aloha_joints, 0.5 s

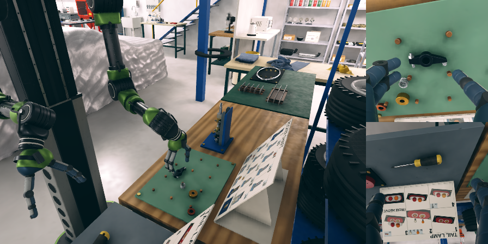R joints 0 -41 137 -44 -68 -70, 335 -290 1079, 57 0 -82, 0 100 0, 126, tips 0 -75 146, 12 74 147, -12 74 147. L joints -22 2 89 -40 -92 -79, 483 138 943, 10 -2 -99, 21 98 0, 79, tips 0 48 146, 12 -47 146, -12 -48 146. Torso joints 829. Base. Camera 875 -511 1581, -44 75 -49, 86 51 1
[-0.383, 0.032, 1.555, -0.704, -1.611, -1.385, 0.62, 0.000, 0.048, 0.146, 0.012, -0.047, 0.146, -0.012, -0.048, 0.146, -0.005, -0.719, 2.395, -0.762, -1.193, -1.227, 1.00, 0.000, -0.075, 0.146, 0.012, 0.074, 0.147, -0.012, 0.074, 0.147, 0.829, 0.000, 0.000, 0.000]

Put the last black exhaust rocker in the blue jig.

[-0.384, 0.038, 1.522, -0.703, -1.608, -1.342, 0.63, 0.000, 0.048, 0.146, 0.012, -0.048, 0.146, -0.012, -0.048, 0.147, -0.005, -0.719, 2.395, -0.762, -1.192, -1.227, 1.00, 0.000, -0.075, 0.146, 0.012, 0.074, 0.147, -0.012, 0.074, 0.147, 0.829, 0.000, 0.000, 0.000]
